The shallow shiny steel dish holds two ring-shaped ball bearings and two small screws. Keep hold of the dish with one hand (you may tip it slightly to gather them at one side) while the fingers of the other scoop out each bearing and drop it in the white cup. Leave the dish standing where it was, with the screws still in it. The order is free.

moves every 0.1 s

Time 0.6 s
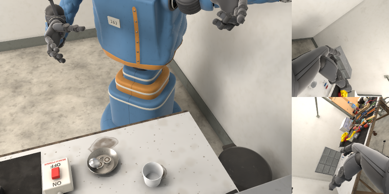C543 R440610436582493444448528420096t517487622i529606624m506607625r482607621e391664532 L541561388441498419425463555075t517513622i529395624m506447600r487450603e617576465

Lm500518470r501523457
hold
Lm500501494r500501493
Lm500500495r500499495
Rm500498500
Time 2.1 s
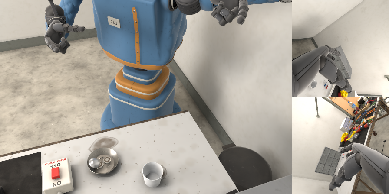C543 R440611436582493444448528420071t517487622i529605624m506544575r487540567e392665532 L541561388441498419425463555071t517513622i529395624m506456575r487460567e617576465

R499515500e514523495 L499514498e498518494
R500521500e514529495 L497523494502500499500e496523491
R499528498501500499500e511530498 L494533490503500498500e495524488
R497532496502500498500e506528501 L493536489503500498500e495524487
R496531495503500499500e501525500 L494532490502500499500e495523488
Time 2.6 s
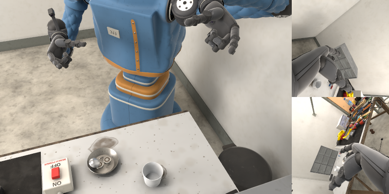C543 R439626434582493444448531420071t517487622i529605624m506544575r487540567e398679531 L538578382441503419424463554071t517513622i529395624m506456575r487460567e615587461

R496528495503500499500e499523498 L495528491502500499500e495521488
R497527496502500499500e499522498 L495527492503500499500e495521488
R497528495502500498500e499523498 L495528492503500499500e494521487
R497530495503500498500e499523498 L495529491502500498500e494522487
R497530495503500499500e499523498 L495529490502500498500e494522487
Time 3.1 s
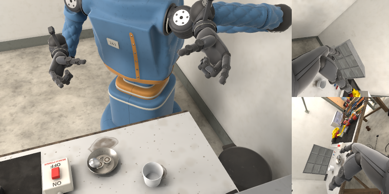C543 R437643431582494443449537422071t517487622i529605624m506544575r487540567e398692531 L536595376442508419423462552071t517513622i529395624m506456575r487460567e612598456

R497529495502500499500e499523498 L495529491503500499500e494522486
R496528495502500498500e499523497 L495529491503500499500e494522486
R497524496503500499500e498523494 L495524493502500499500e494521488
R498515498e497518491 L497514496501500499500e495516492
hold
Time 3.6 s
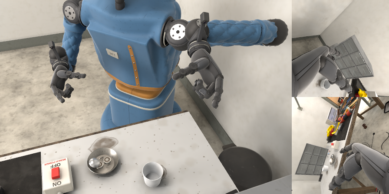C543 R436656428582495443450541424071t517487622i529605624m506544575r487540567e397704528 L533608372442512420423461550071t517513622i529395624m506456575r487460567e610609451

L501499502
L501498502
R500501501500500499500
hold
R499499500500500500500t500504501i499491501 L499500501501500499500t500496501i499509501
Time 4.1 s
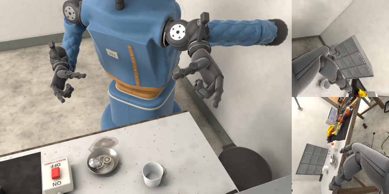C543 R436655428582494443450541424070t517487622i529604624m506544575r487540567e397704528 L533608372442512420423461550070t517513622i529396624m506456575r487460567e610609451

R499498498498499502500t500509502i499486502 L495502501501501498500t500491502i499514502
R499499496497498504500t500510501i499485501 L490506499502502496500t500490501i499515501
R499499493496498505500t500512500i499487500 L487509498503503494500t500488500i499513500e492501482
R498499491495497506500t500512500i499489500 L485510498504503493500t500488500i499511500e491482491
R498498489493496508500t500512500i499488500 L481512498505504491500t500488500i499512500e486462497
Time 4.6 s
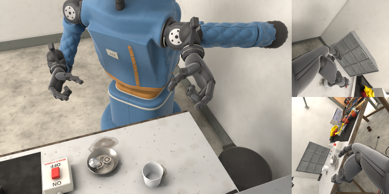C543 R436655424585498447450530419042t517504623i527582625m506544575r487540567e394703526 L527613371440523423421466551042t517496623i527418625m506456575r487460567e607607445

R498498485491495511500t500514500i499488500 L473517497507506488500t500486500i499512500
R498498482489494513500t500512500i499488500 L468521497509507486500t500488500i499512500
R497498481489493513500t500510500i499487500 L468523497509508486500t500490500i499513500
R497498481489493513500t500508500i500494500 L469523497509508486500t500492500i499513500
R497498481489494513500t500508500i500494500 L472522497509507485500t500492500i500506500
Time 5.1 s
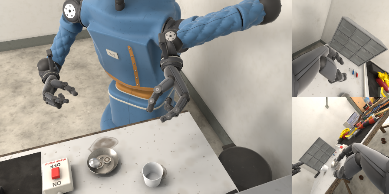C543 R435655415590508456456505410019t517520624i525566625m506544575r487540567e383696519 L512625369440547435421477556018t517480624i525436625m506456575r487460567e591583439

R497498482489494513500t500510500 L472521498509507485500t500490500i500506500
R498497482489494513500t500501500i500495499 L473521499509507486500t500489500
R498497481489494513500t501511497i499486495m500500498r500500498 L475520499509507486500t500496500i500504499e466492477
R498497481489493513500t500503500i500499500m500501500r500501500 L477519499509507485500t501490497i499513495m500500498r500500498e471504472
R498497481489493513500t500506499i500497499m500500499r500500499 L478519499509508485500t500497500i500500499m500499500r500501500e473509472
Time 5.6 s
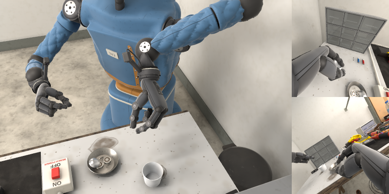C543 R434655403591523465472473408003t517531623i524557624m506544574r487541566e371684509 L497639368452575455424490564000t518466622i524448623m506456574r487460566e571575429

R497498482489494513500t501512496i499491496m500500498r500500498 L478519500509508486500t500495499i500504499m500500499r500500499e473511474
R498497482489494514500t499498501i500504501m500500501r500500501 L479517500508507486500t501488496i499509496m500500498r500499498e473512475
R498497481489494514500t499496502i501508503e496482478 L481516500508507486500t502481492i499519491m500500497r500500497e473515475
R499497481489494513500m500500502r500500502e504489478 L482515500509507486500t499504501i500494502m500500501r500500502e473517477
R499497482489494513500 L482515500509507486500t500504502i500495502m500500501r500500501e473518478
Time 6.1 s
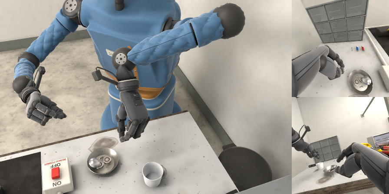C543 R433655393587539469492450414006t516531624i525561625m506544575r487540567e367673498 L486649368470592475432497573000t516462622i524448623m506456573r487460565e558581416

R500497482489494514500 L483515500508507486500t501505503i501491503m500500503r500500502e472520479
R500497482489494514500 L484515500508507486500r500500501e472522480
R499497482489493513500 L485516500508507486500t500501501e474523482
R499497482488493513500 L487515501507506488500e475528482
R499498482488494514500e513496485 L490513500506505491500e483534482
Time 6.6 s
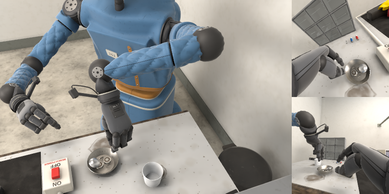C543 R432655382579553470516434427006t516530624i525562625m506544575r487540567e376671486 L478659368492599492441502581000t517466624i525442625m506456575r487460567e544593406

R500497483489494514500e515486476 L494509500504503494500e489532486
R499497482489494514500 L497506501502502496500e492522491
R500495482489494514500 L499500501e495511496
R499499482489494513500 L500499501500500500500
R499498482489494513500
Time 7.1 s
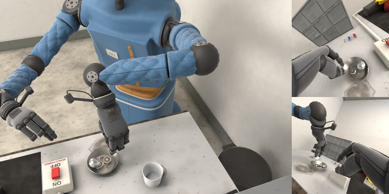C543 R431654372569564467539428443006t516530624i525562625m506544575r487540567e383662473 L477661368497600495443502582000t517466624i525442625m506456575r487460567e542602402

R499502483489494514500
R499502482489494514500 L500499501
R500503484490494513500
R500504486491494511500
R500504490492496509500
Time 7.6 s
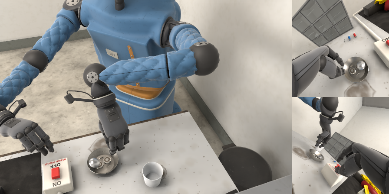C543 R430658361557572461563431465006t516530624i525562625m506544575r487540567e394648462 L477661368497600495443502582000t517466624i525442625m506456575r487460567e542602402

R501502494495498507500
R499500498497499505500
hold
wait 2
R501498504
hold
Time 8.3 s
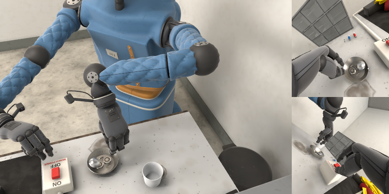C543 R430658359554574459567433469006t516530624i525562625m506544575r487540567e399640458 L478661368497600495443502582000t517466624i525442625m506456575r487460567e542602402

L500497502
hold
hold
hold
L494500499498501503500
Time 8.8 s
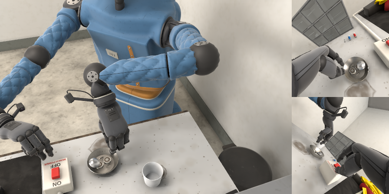C543 R430658359554574459567433469006t516530624i525562625m506544575r487540567e399640458 L477661368496600495443502582000t517466624i525442625m506456575r487460567e542602402

L487501496497502508500
L480503493496502513500
L475504490494503516500
L473506490494503517500
L475507491494503516500e499517495
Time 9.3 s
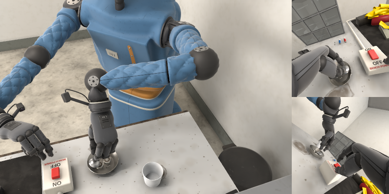C543 R430658359554574459567433469006t516530624i525562625m506544575r487540567e399640458 L464664362470595487448495585000t517466624i525442625m506456575r487460567e542605401

L483509493495502511500e499515496
Re501496499 L492511498498501506500e499513497
L500507502499501503500
L506504504
L508503504
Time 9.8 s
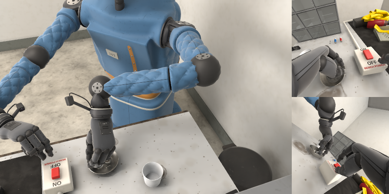C543 R430658359554574459567433469006t516530624i525562625m506544575r487540567e398641458 L462668362462591484450494586000t517466624i525442625m506456575r487460567e544610400

L508503504
L508504505
L509503506
L510501506
L510499505
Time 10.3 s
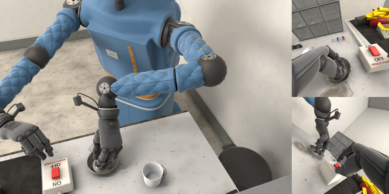C543 R430658359554574459567433469006t516530624i525562625m506544575r487540567e398641458 L467670364462591484450494586000t517465624i525442625m506456575r487460567e549611400

L510498505
L510498506
R506497506 L508498505
R513496508e491512505 L506498503
R521496511500499500500e489515507 L502494502
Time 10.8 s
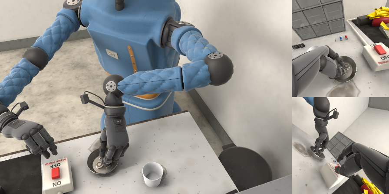C543 R434658360553574459568433468006t516530624i525562625m506544575r487540567e396644460 L471670366462591484450494586000t517465624i525441625m506456575r487460567e553610401

R528494513e492515507 L499489502500500499500
R531495513501499501500 L501485502501501497500
R529497511 L505485503501502494500
R525503506 L512489505502504489500e500495501
R521509501 L517494507504506486500
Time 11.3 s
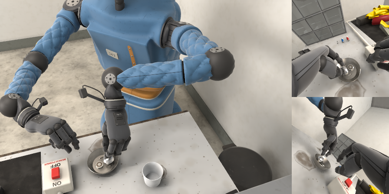C543 R449658365553575460569434469006t516530624i525562625m506544575r487540567e393650463 L475664367473596488453498588000t517465624i525441625m506456575r487460567e553607402

R518512498500499500500 L520497508504506484500
R516512498e514497494 L520496508503506484500
R512510499e510495496 L516497507503505487500
R507506499e508496496 L511497505502503491500
L506499503502502495500
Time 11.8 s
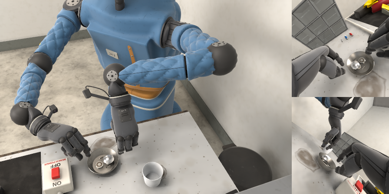C543 R455664363554575461569435469006t516530624i525562625m506544575r487540567e398650461 L484664370495600495461502592000t517465624i525441625m506456575r487460567e555603404

R501499502 L501499502501501498500
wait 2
L500498501
hold
R500497503
R499496504
hold
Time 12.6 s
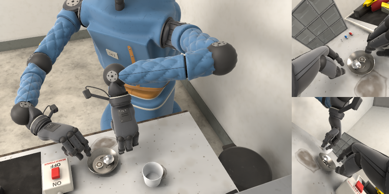C543 R455664363554575461569435469006t516530624i525562625m506544575r487540567e397651461 L485664370495600496462502592000t517465624i525441625m506456575r487460567e555603404

hold
R500499502
R501501502
R502503502
R502506501e505498498
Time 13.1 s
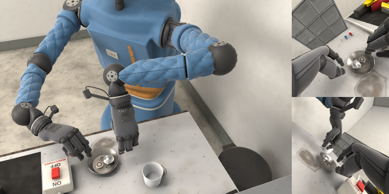C543 R456665363554575461569434469006t516530624i525562625m506544575r487540567e397651461 L484664370495600496462502592000t517465624i525441625m506456575r487460567e555603404

R503509501501500501500e506497497
R503509501e507499497
R504509501e508501497
R503507501e507500498
R502504502e505499498
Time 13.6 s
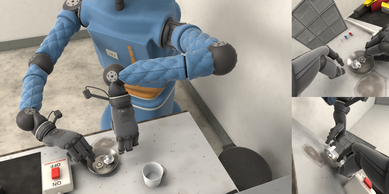C543 R458671363553576462570435469006t516530624i525562625m506544575r487540567e399651461 L484664370495600496462502592000t517465624i525441625m506456575r487460567e555603404

R500501502
hold
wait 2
Rt500506500i499494500
hold
Rt500506500i499494500
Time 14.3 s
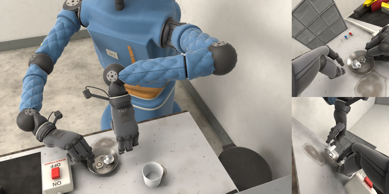C543 R458672363553576462570436468000t517535624i524558625m506544575r487540567e399651461 L484664370495600496462502592000t517465624i525441625m506456575r487460567e555603404

Rt500505500i499493500
Rt500505500
R500498502
Rt501504498i500495497m500500499r500500499
Rt501508497i499491496m500500497r500500497
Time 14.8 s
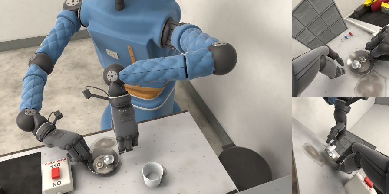C543 R458672363553576462570435468000t516539624i524553626m506544575r487540567e399651460 L484664370495600496462502592000t517465624i525441625m506456575r487460567e555603404

Rt502510496i499489495
Rm500500497r500500497
Rm500500497r500500497
R500498503m500500497r500500497
R501498504500501500500m500500497r500500497
R503498505500503500500
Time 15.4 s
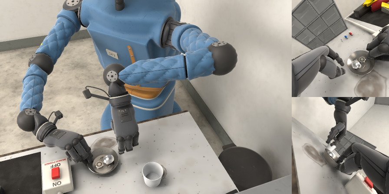C543 R458672363553576461569435468000t516539623i524552625m506544569r487541561e399651461 L484664370495600496462502592000t517465624i525441625m506456575r487460567e555603404

R504498506500504500500m500500497r500501497
R505498507500505500500e488502505
R507498508500507500500t503510497m500500497r500501498e486501506
R508498509500507500500e487500506
R508497510499507500500m500501498r500501499
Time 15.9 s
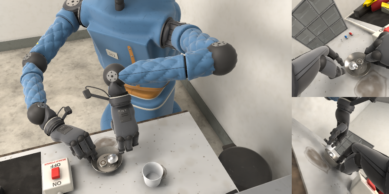C543 R461672366548576456566436461000t516540623i524552625m506544565r487542558e391652464 L484664370495600496462502592000t517465624i525441625m506456575r487460567e555603404

R508498509499506500500
R507498508500505500500
R505498507500504500500
R503498506500503500500
R502498504
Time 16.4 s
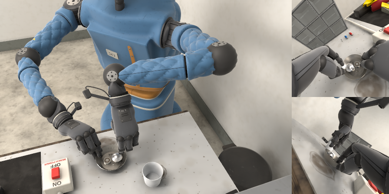C543 R464672369544576452562435455000t516540623i524552625m506545564r486543557e385647466 L484664370495600496462502592000t517465624i525441625m506456575r487460567e555603404

hold
hold
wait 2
R501498501
hold
hold
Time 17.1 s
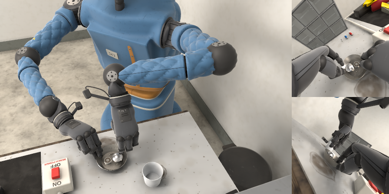C543 R464672369544576452562436455000t516540623i524552625m506545564r486543557e386647465 L484664370495600496462502592000t517465624i525441625m506456575r487460567e555603404

hold
L496500499499501500500t500504500i500497500
L491502497499503500500
L485505494500506501500i500497500
L481507492500508501500
L482509493500508501500e487509495
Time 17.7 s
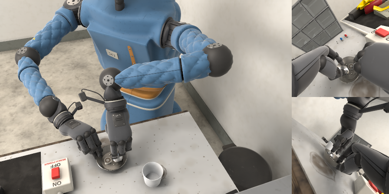C543 R464672369544576452562436455000t516540623i524552625m506545564r486543557e386647465 L479667368494600496469502595005t517469624i525438625m506456575r487460567e551604403

L485508495499506501500e490511495
L492508497
L496508500
L499506501
L499503501
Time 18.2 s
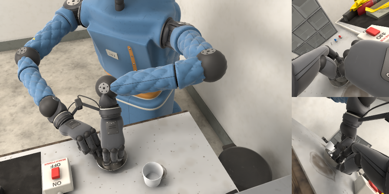C543 R464672369544576452562436455000t516539623i524552625m506545564r486543557e385647465 L474672366493600496474502597006t517469624i525438625m506456575r487460567e548607401

L500501501
hold
Lt500500499
R500497502
Lt500496499i500502499
Lt501491498i500506498m500500498r500500498
L500499501m500500497r500500497
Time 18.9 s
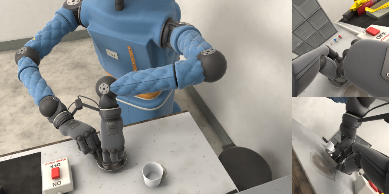C543 R464672369544576452562436455000t516539623i524552625m506545564r486543557e385647465 L474672366493600495474503597002t516467623i525440624m506456574r487460566e548607401

Lt501493499m500500497
L500499501t501495499i500505499m500500497r500500498
Lt501495499m500500497r500499498
Li500506498m500500497r500499498
Lt501493498i499507497m500500497r500499498
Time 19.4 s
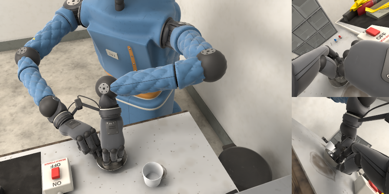C543 R464672369544576452562436455000t516539623i524552625m506545564r486543557e385647465 L474672365493600496474502596000t517464622i525441624m506456569r487459562e548607401

Li499508497r500500497
Lt501491498i499509497m500500498
L500499502t501490497i499510496m500500498r500499498
Li499511496m500500498
Lt502489496i499512495m500500498r500499498
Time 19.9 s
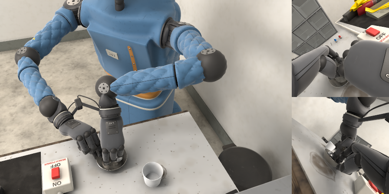C543 R464672369544576452562436455000t516539623i524552625m506545564r486543557e385647465 L474671366493600496474502596000t516463623i525441624m506456566r487458559e548607401

L501498501t503488496i499513495
hold
Lm500499499r500500499
L500498502500501500500
hold
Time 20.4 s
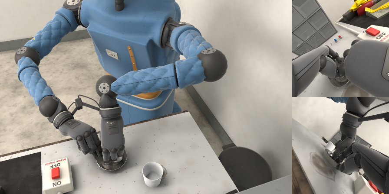C543 R464671369544576452562436455000t516539623i524552625m506545564r486543557e385647465 L474671366493600496475502597000t515463623i525441624m506455564r486458557e548607401

L499497501
hold
L500495501
L500492501
L501487501
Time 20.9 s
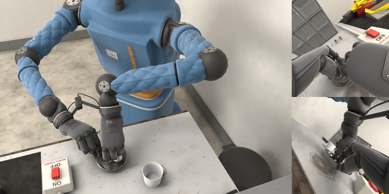C543 R464671369544576452562436455000t516539623i524552625m506545564r486543557e385647465 L474669366493600496475502597000t515463623i525441624m506455564r486458557e548606401

L502483501
L507479499
L513478496e510497503
L521481492e519500504
L527486490e522501505
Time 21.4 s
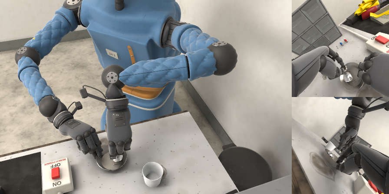C543 R464671369544576452562436455000t516539623i524552625m506545564r486543557e386647465 L482660363493600496475502597000t515463623i525441624m506455564r486458557e555603404

L532490487e526504506
L535493485e528507507
L537494485e528508508
L536494485e525507509
Rt503511496i499491497m500500499 L533496486e521508508
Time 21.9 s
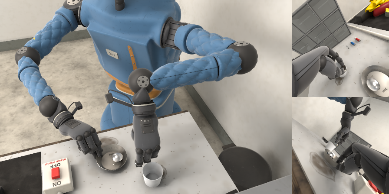C543 R464671369544576452562436455000t516540623i524552625m506545564r486543557e386647466 L501657354493600496475502597000t515463623i525441624m506455564r486458557e571606409

L529499488
L522501492
L515502494
L508503497
L503503500
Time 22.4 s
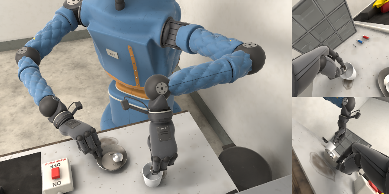C543 R464671369544576452562436455000t516540623i524552625m506545563r486543557e386647466 L510659350493600496475502597000t515463623i525441624m506455564r486458557e578609412

hold
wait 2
L500499501t503489496i499511495
Lt502496498i499505498m500501504r500501504
Lt501504500i500498500m500502508r500501505
Lt501507501i500495501m500499507r500503507
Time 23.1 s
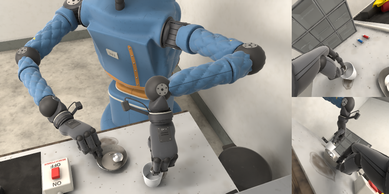C543 R464671369544576452562436455000t516540623i524552625m506545563r486543557e386647466 L510659350493600496475502597000t516464622i525441624m506456568r487459560e579609412

Lt501507501i500494501m500500506r500501507
Li500497501m500500504
L499496503t500502500
L497494504500499500500
L490493509500497500500
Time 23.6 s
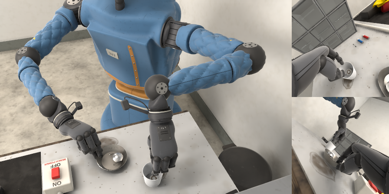C543 R464671369544576452562436455000t516540623i524552625m506545563r486543557e386647466 L510658351493600496474502597008t517471623i525437625m506456575r487460567e578609412

L481494518500495501500
L473497526500494501500e479494490
L468501531499492501500e472494487
L467505532500491501500e467494487
L469507530500492501500e467495488
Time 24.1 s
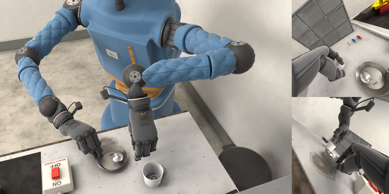C543 R464672369544576452562436455000t516540623i524552625m506545563r486543557e385647465 L495659364492599494462502592008t517471623i525437625m506456575r487460567e567605407

L476508523500495501500
L486508514500497501500
L494506507
hold
hold
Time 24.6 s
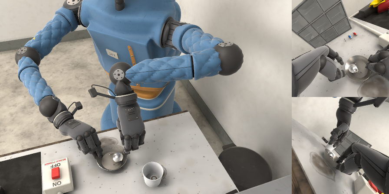C543 R464671369544576452562436455000t516540623i524552625m506545563r486543557e386647465 L488663370491599494457502590008t517471623i525437625m506456575r487460567e559604405

hold
L498503500t500496500i500503500
L496509499i500504499r500500499
L495512498t500499500i500502500r500501500
L495511499t501499500i500503500
L496508500t501493498i499508497m500500498r500500498
